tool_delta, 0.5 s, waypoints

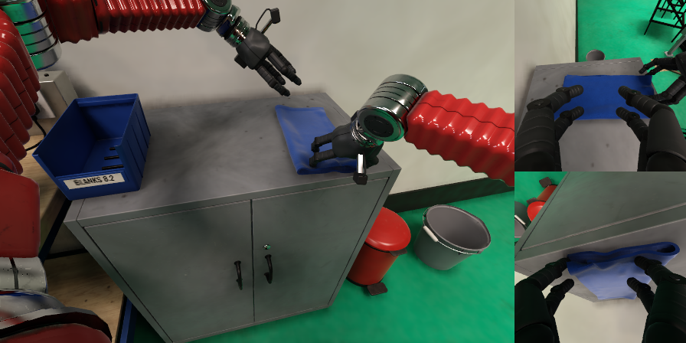R 192 365 462, -2 83 56, -100 -5 4, 94, tips 18 -52 146, 18 58 146, -18 50 147, -18 -51 147. L 78 239 615, 74 67 5, 7 0 -100, 50, tips 18 34 147, 18 -33 147, -18 -33 146, -18 33 147. Camera 1292, 0 66 75, 100 0 0

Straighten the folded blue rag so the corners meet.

R500500500500500500460t500518499i500476500m500479498r500521498 L500500500500500500501t500500500i500499500m500500500r500500500
